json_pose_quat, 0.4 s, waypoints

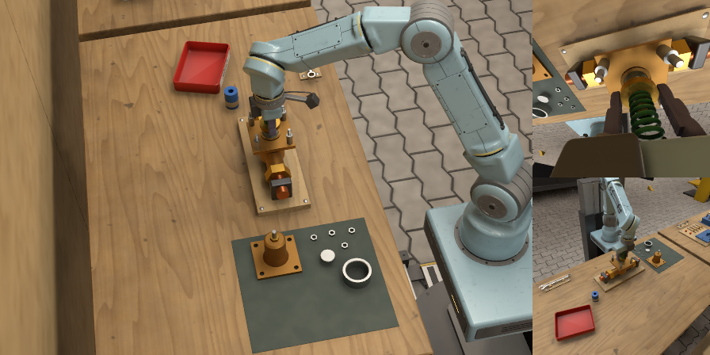R 520 -229 145, -1 0 -100, 0 -100 0, 45. Base. Camera 693 1013 1480, -8 -64 -77, -98 18 -5
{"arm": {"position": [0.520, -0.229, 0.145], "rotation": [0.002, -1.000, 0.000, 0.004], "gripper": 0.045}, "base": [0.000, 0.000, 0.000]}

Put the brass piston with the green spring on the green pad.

{"arm": {"position": [0.517, -0.200, 0.177], "rotation": [0.001, -1.000, -0.001, 0.004], "gripper": 0.036}}
